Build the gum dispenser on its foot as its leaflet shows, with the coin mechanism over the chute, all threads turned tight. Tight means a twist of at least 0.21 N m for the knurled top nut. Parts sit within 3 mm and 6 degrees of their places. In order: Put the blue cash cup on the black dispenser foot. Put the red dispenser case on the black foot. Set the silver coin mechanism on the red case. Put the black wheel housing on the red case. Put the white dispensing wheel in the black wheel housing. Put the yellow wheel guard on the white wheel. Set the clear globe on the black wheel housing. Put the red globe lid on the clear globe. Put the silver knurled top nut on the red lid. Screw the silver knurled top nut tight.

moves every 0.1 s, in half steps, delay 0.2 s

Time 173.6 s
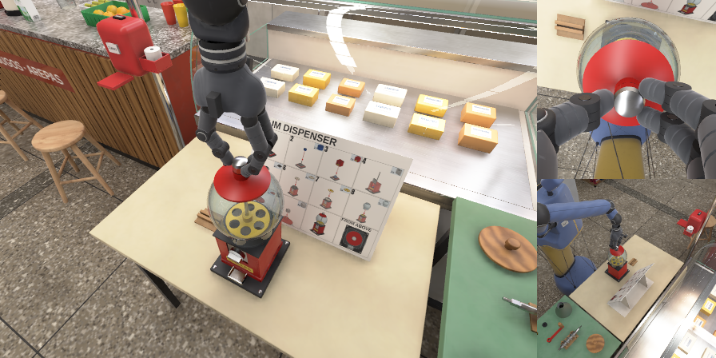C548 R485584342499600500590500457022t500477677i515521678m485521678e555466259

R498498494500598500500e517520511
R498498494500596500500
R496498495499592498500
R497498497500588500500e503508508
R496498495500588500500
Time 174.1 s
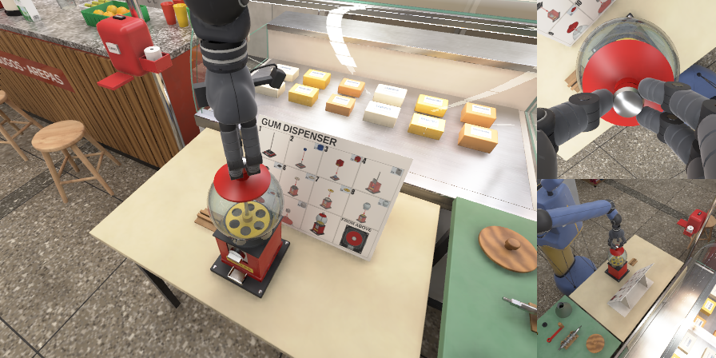C548 R486584342500600500530500405022t500476677i515520677m485521678e559471262

R496496495500592500500e507512508
R497498497500596500500
R496498495500598500500e512520511
R496496495500596500500
R496498495500596500500e512520511
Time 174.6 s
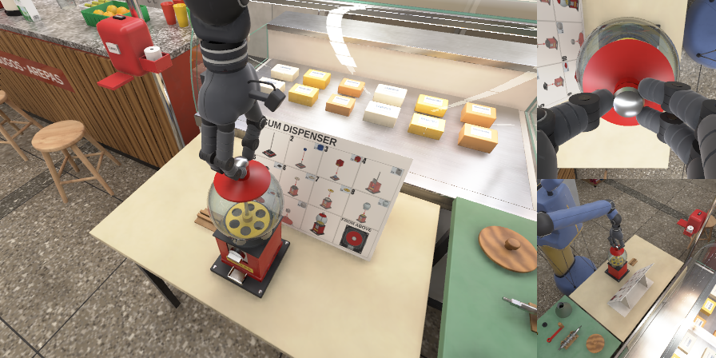C548 R486584342500600500448500415022t500476677i515520677m485521678e562474264

R495498498500598500500
R494496496500596500500e512520511
R495498498501598502500
R495498498501598502500e512520511
R495496498500598500500
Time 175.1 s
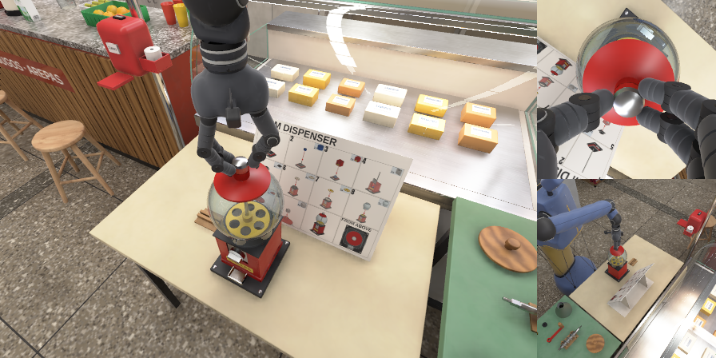C548 R486584342501600500400501498022t500477677i515520677m485521678e564479267

R495496498500596500500e510516509
R495498498501594502500
R495496498501592502500e499496496
R496496499500592500500e490484491
R496496499502592499500
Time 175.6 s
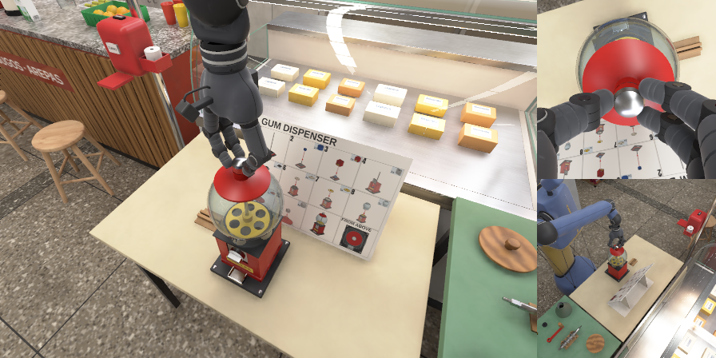C548 R486584341500600500437500578022t500477677i515521677m485522678e567483269

R496496499502590499500e510514505
R497498499501566502500
hold
R497496499500506500500
hold
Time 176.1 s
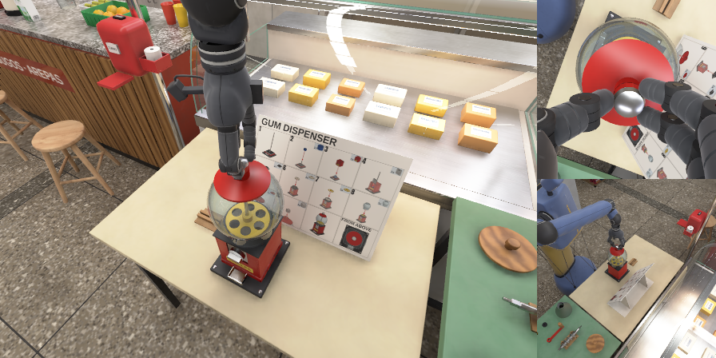C548 R486584341500600500511500599021t500477677i515521677m485522678e566483269

Rt500510497i500495499
R497496499502498499500t500504498i500498499m500497499e499494496
R497496499502496499500t500499500i500501500m500501500e493484492
R497496499500472500500t500498500i500502500m500502500e484470484
R497496499500440500500t500498500i500503500m500503500
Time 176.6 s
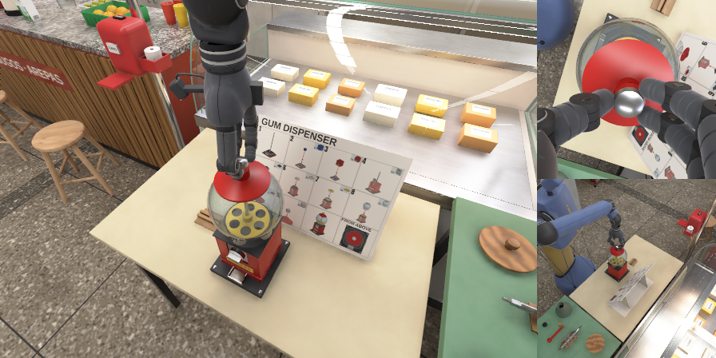C548 R486584341500600500513500599022t500477677i515521678m485522678e566482269

R497496499500418500500t500497500i500504500m500504500e489480487
R500500500499408498500i500503500
R497498499500406500500t500498500m500501500e490484491
R497498499500402500500i500501500m500501500
R497496499500402500500e490484491
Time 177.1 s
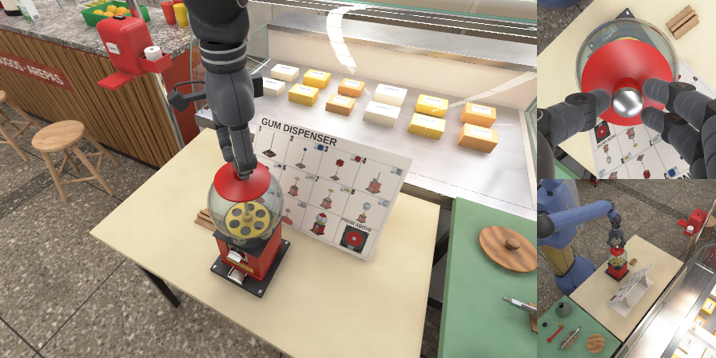C548 R486584342500600500458500591030t500473677i515525678m485526678e562475265

R499496498499406498500i500501500
R497496499500410500500e499500498
R497498499500412500500
R500500500500408500500
R497498499501406497500e487484494
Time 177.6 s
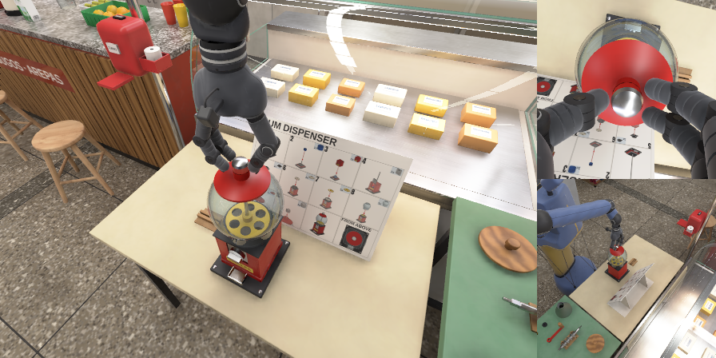C548 R486584342500600500403500525032t500472677i515527678m485527678e560472263

R495496498501404497500
R493496498500404500500e484482491
R497498499498404501500
R498496501500402500500e484482491
R497498499500402500500
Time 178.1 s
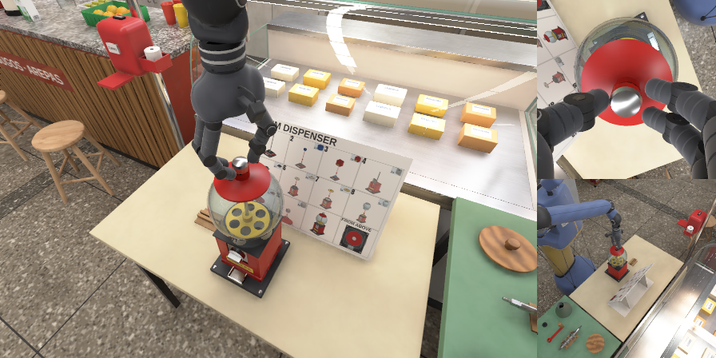C548 R486585342500600500420500440032t500472677i515527678m485527678e556467261

R495498498500402500500e482482489
R496496499502402499500
R497496499502402499500
R497496497500402500500e480480490
R497498499499402498500
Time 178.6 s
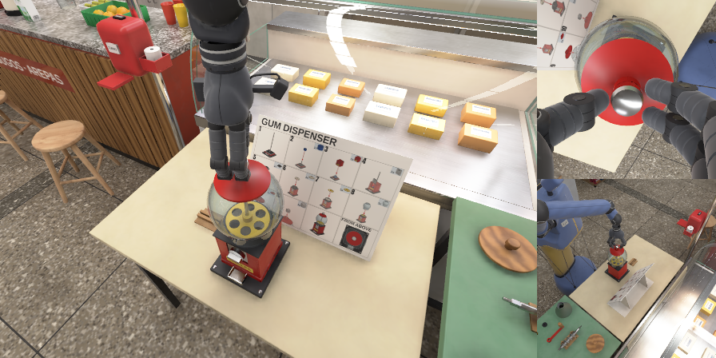C548 R486585342500600500499500400032t500472677i515527678m485527678e551462257

R496496499500404500500
R497496497500404500500e482482489
R497498497500402500500
R497498497500404500500e475482489
R497498499500404500500
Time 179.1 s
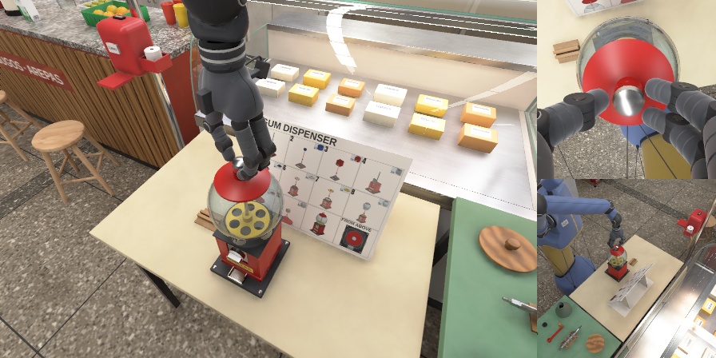C548 R486584342500600500579500438032t500472677i515527678m485527678e545456254

R497496497500402500500
R499496496500402500500e473480488
R499496498500402500500
R497498497500400500500
R497498497500402500500
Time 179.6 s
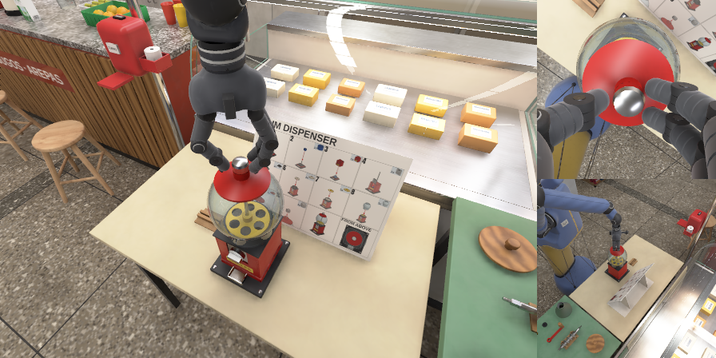C548 R486584341500600499597500525032t500472677i515527678m485527678e537450251

R499498498500406500500e467482490
R499498498500434500500
R497496497502472499500
hold
hold
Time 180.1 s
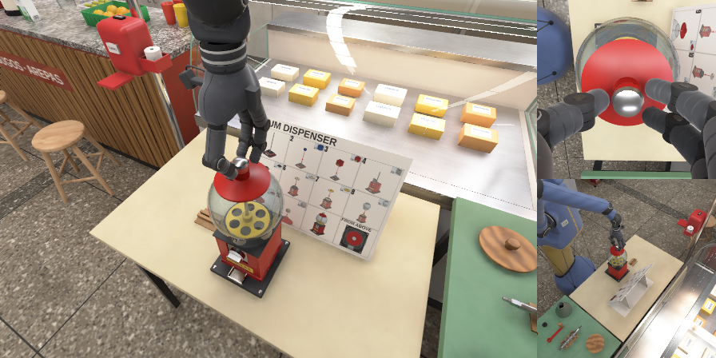C548 R486585341500600499547501588032t500472677i515527678m485527678e529445248

hold
hold
R496498499498502501500t500506500i500496500m500495500e510510511
Re518516517
R498498501497504499500t500506500i500496500e522518516
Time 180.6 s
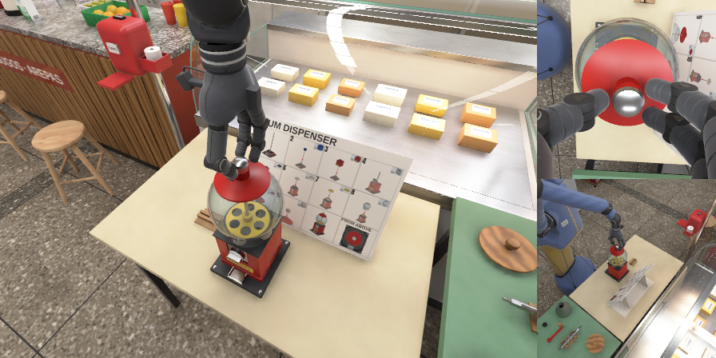C548 R486585341500600500545500590032t500472677i515527678m485527678e529445247

R498496501499504498500t500500499i500496500m500495500e526518514
R497498499500504500500t500500499i500496500m500501500e526516514
R497498499500508500500i500496500m500501500e530520515
R495498498500536500500i500501500m500499500e563546531
R495498498500566500500t500507498i500497499m500494499e592572547
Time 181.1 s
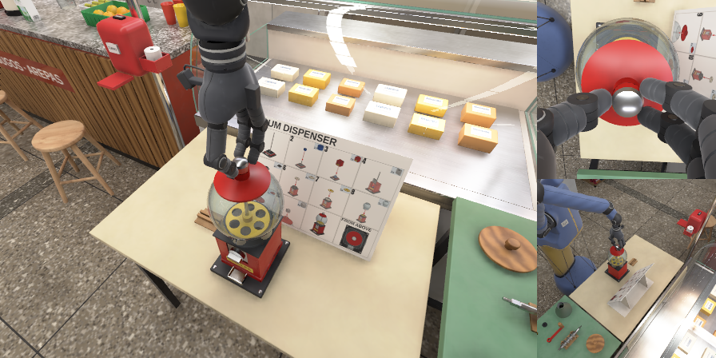C548 R486585341500600499547501588025t500474677i515521678m485522678e534449250

R499500498500586500500t500511496i500493497m500490497e576564542
R499500498499594498500t500514495i500490496m500487495
R496498499499580498500i500491497m500490496
R496498499499556498500m500491497
R497498497499538498500
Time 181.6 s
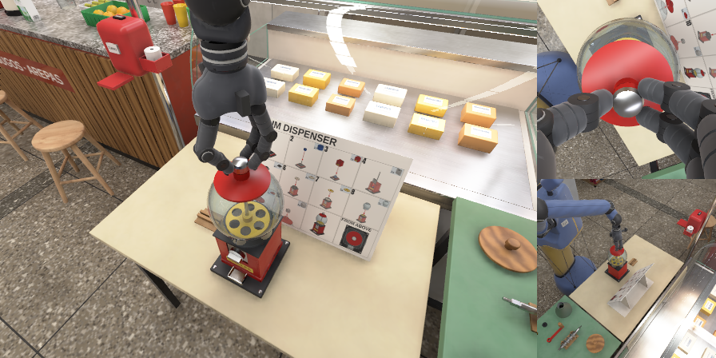C548 R486585342499600499589501546021t500476676i515520677m485521678e551461257

R497498497499532498500
R497498499500532500500
R497498497502532499500
R499496496502532499500
R497498499499548498500e504510507
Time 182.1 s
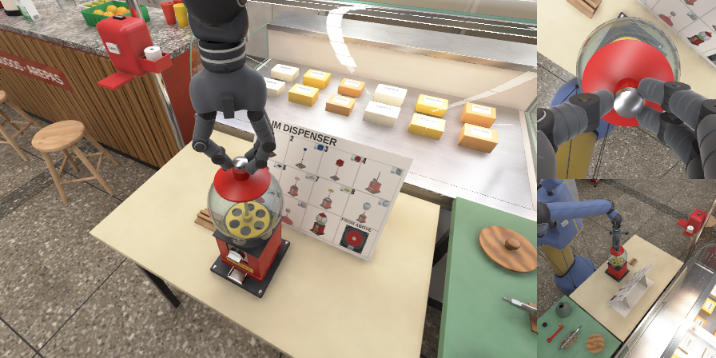C548 R485585342500600499600501506021t500477676i515520677m485521678e553464259

R497498499499574498500
R497498497499592498500e513520514
R497498497500596500500
R497498497500596500500e515522514
R497498497499594498500
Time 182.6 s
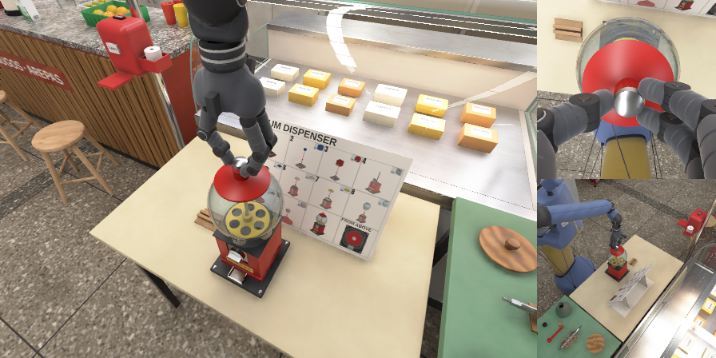C548 R486585342500600499588500452021t500477676i515520678m485521678e556468261

R497498497499590498500
R497498497500588500500e506508506
R497498497500590500500
R496498495499594498500e507512508
R497498497499596498500
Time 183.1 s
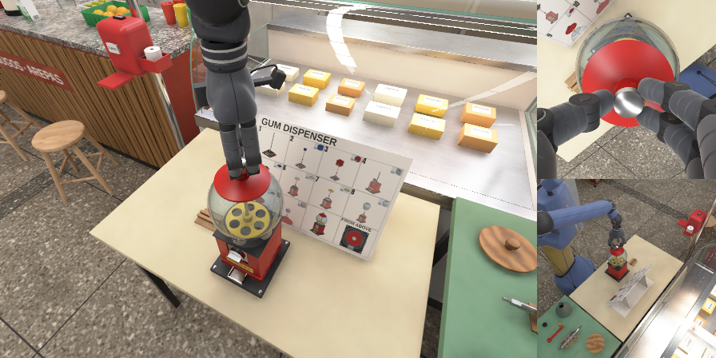C548 R486585342499600499520499402021t500477676i515520678m485521678e560472263

R495498498500598500500e513520513
R495498498500598500500
R495498498500596500500
R495498498500596500500e513524513
R495498498500598500500
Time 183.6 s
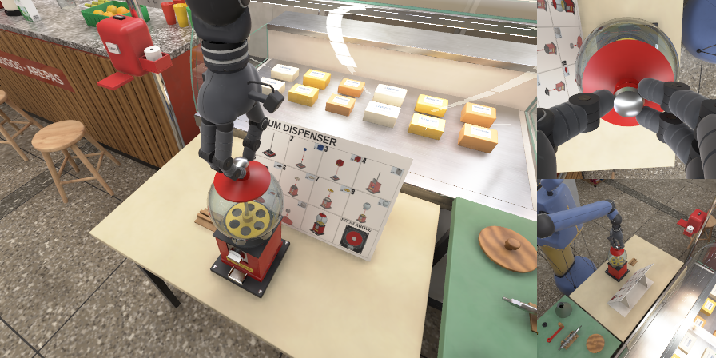C548 R486585342500600499442499418021t500477676i515520678m485521678e562476265

R495498498500598500500e510520511
R495498498500586500500
R495498498500560500500
R494498500500540500500
R497498499500500500500
